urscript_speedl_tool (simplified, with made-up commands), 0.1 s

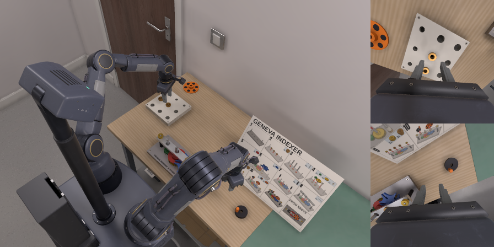R 180 1151 587, 0 100 0, 37 0 -93, 34. L -89 1204 1110, 0 100 -1, -43 -1 -90, 42. Base. Camera 1292, 0 79 61, 100 0 0

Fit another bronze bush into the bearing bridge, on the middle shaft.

right: speedl(in_tool([0.000, 0.000, 0.000, 0.00, 0.00, 0.00]), a=5)
right: rq_move(177)
left: speedl(in_tool([0.003, 0.004, 0.054, 0.00, 0.00, 0.00]), a=5)
left: rq_move(159)
set_base([0.000, 0.000, 0.00])
